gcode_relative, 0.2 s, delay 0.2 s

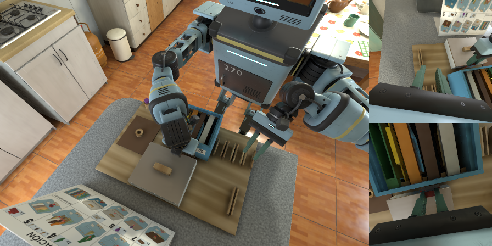R 551 -18 110, -21 -5 -98, -20 98 -1, 21. L 473 193 212, 66 -9 -74, -13 -99 0, 26. Base. Camera 780 165 743, -43 -33 -84, -58 81 -2

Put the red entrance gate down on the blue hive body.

T1 G91 G1 X-5.4 Y-0.9 Z-0.8 A0.0 B1.1 C0.0 S17.9
